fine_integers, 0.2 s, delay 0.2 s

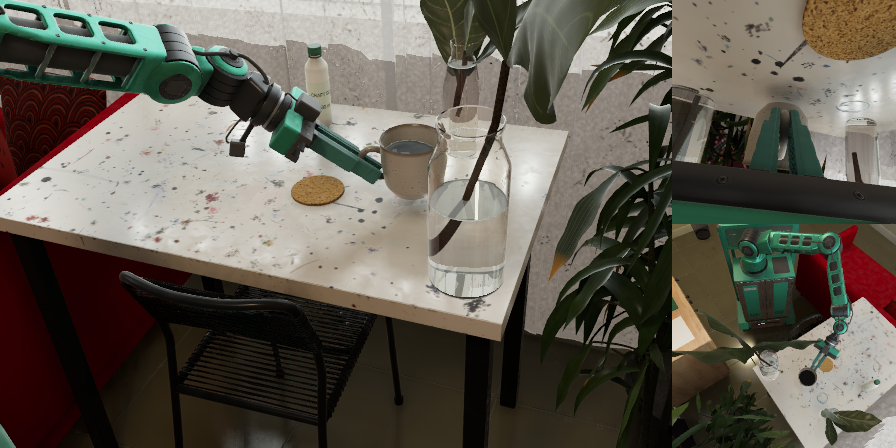R 984 181 64, 56 -55 -62, 71 71 0, 11. Camera 311 -582 674, 50 65 -57, 75 -65 -8
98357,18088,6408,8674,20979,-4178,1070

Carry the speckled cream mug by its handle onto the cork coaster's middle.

93857,23519,6723,6224,21484,-3114,1
